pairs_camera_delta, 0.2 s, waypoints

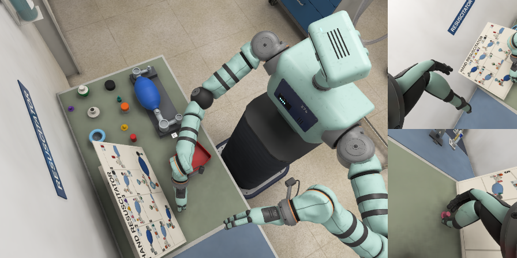R -48 283 1109, -8 39 92, -3 92 -39, 23, tips 13 22 105, 20 57 106, 5 57 105. L 132 254 766, -44 53 73, 88 7 48, 81, tips 13 10 103, 20 -89 104, 6 -89 105. Base. Camera 1156, 8 -38 -92

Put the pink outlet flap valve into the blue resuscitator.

R: position x=-1 y=+1 z=+5 rotation rx=-0.1 ry=-0.2 rz=+0.1 grip=+1 thumb thumb_x=+0 thumb_y=+0 thumb_z=+0 index index_x=+0 index_y=+0 index_z=+0 middle middle_x=+0 middle_y=+0 middle_z=+0 | L: position x=+0 y=+0 z=+0 thumb thumb_x=+0 thumb_y=+0 thumb_z=+0 index index_x=+0 index_y=+0 index_z=+0 | base forward=+0 left=+0 turn_left=+0.0
